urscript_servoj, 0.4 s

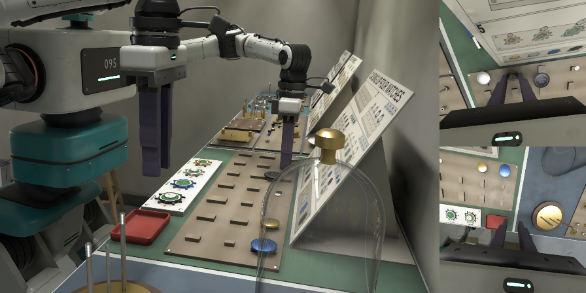R joints 125 60 -104 103 -69 102 -142, 419 -317 143, 0 0 -100, 8 -100 0, 29. L joints 104 29 -104 79 103 -86 52, 539 167 20, 0 0 -100, 8 -100 0, 32. Torso joints 269. Base. Camera 675 -837 332, -29 92 -27, 95 31 4
servoj([2.1889, 1.0509, -1.8185, 1.7939, -1.2121, 1.7884, -2.4802]) # right
rq_move(197) # right
servoj([1.8107, 0.5080, -1.8123, 1.3759, 1.8005, -1.4958, 0.9100]) # left
rq_move(191) # left
set_torso([0.269])
set_base([0.000, 0.000, 0.0000])

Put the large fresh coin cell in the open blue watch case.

servoj([1.8107, 0.5083, -1.8120, 1.3767, 1.8003, -1.4956, 0.9135]) # left
rq_move(237) # left
set_base([0.000, 0.000, -0.0001])
